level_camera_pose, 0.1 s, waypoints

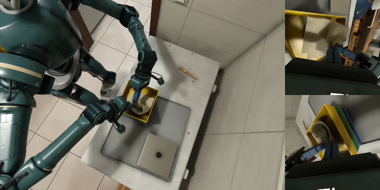R -49 634 140, 50 81 30, -55 57 -61, 2. L -23 626 173, -24 74 -63, -48 -65 -59, 2. Base. Camera 779, 2 95 30, 100 -2 0
R488659285550581530445557439002 L494656293476574437452435441002 B500500500

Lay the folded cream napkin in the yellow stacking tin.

R483650282550581531447557438015 L493658291477574437452435441001
